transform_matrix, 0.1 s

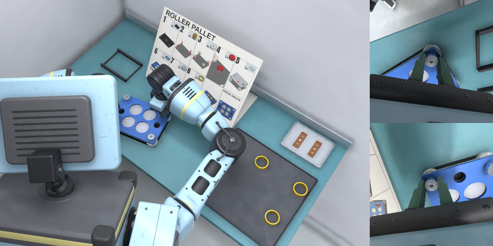R 563 -170 49, 0 0 -100, -94 35 0, 24. L 501 20 51, 1 -1 -100, 88 48 0, 24. Base. Camera -142 -366 1231, 49 9 -87, 14 -99 -2
right matrix: -0.347 -0.938 -0.002 0.563 -0.938 0.347 0.001 -0.170 0.000 0.002 -1.000 0.049; gripper: 0.024
left matrix: -0.478 0.878 0.006 0.501 0.878 0.478 -0.006 0.020 -0.008 0.002 -1.000 0.051; gripper: 0.024
base: 0.000 0.000 0.000

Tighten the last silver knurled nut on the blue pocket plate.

right gripper: 0.039
left matrix: -0.478 0.878 0.006 0.500 0.878 0.478 -0.006 0.020 -0.008 0.002 -1.000 0.051; gripper: 0.034
